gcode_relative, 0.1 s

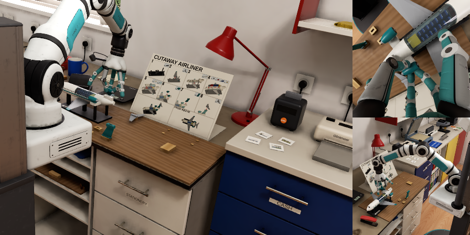R 599 283 135, -22 -1 -97, 97 6 -22, 17, tips 0 -17 146, 89 -29 145, 9 13 146, -9 13 146, -100 -32 140. Base. Camera -449 -786 661, 77 51 -39, 60 -79 13

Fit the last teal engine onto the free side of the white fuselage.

G91 G1 X0.7 Y0.4 Z-0.6 A0.3 B-0.3 C0.5 S1.9
